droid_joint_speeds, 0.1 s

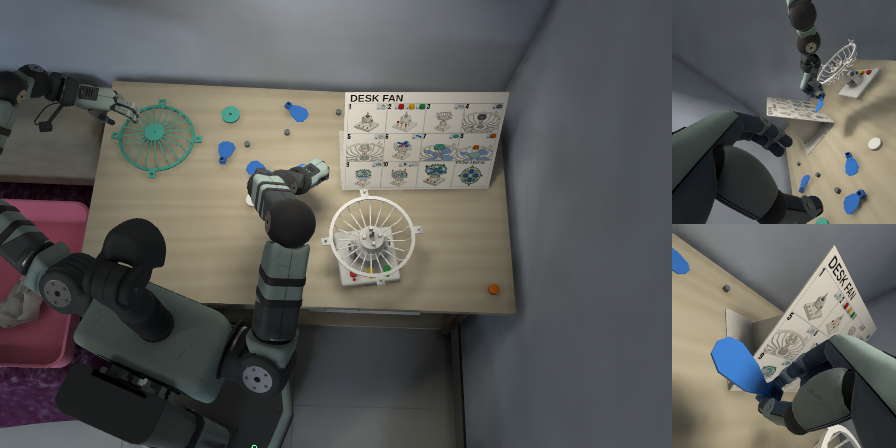R joints 135 -5 32 104 48 6 25, 563 -116 169, 11 -12 -99, 94 -31 15, 4, tips 13 28 104, 13 51 105, 5 38 53, -9 35 48. L joints 134 76 65 87 61 -56 -122, 462 333 313, 14 -37 -92, -33 86 -39, 52, tips 12 -7 104, 20 -72 105, 5 -72 105, -8 -34 55. Torso joints 701. Base. Camera -70 -347 1580, 36 9 -93, 37 -93 5

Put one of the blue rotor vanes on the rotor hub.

[0.42, 0.31, 0.04, 0.48, 0.47, -0.53, 0.81, 1.00, 0.000, 0.000, 0.000, 0.000, 0.000, 0.000, 0.000, 0.000, 0.000, 0.000, 0.000, 0.000, 0.00, 0.00, 0.00, 0.00, 0.00, 0.00, 0.00, 0.35, 0.000, 0.000, 0.000, 0.000, 0.000, 0.000, 0.000, 0.000, 0.000, 0.000, 0.000, 0.000, 0.000, 0.000, 0.000, 0.00]
